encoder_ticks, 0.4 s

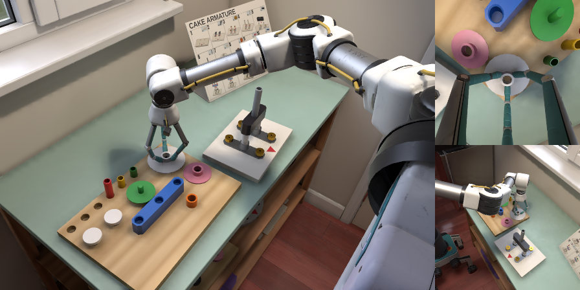R joints 79 44 -102 86 82 -69 27, 623 -288 46, 0 0 -100, 95 31 0, 28, tips 0 -21 198, 17 10 199, -18 10 199. Torso joints 427. Base. Camera 86 277 830, 39 -62 -69, -81 -58 7
2945,2547,884,3029,2982,1259,2354,28,0,-21,198,17,10,199,-18,10,199,427,0,0,2048

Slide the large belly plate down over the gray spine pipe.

3029,2621,884,3108,3025,1198,2163,13,0,-13,196,6,3,195,-6,4,194,426,0,0,2048
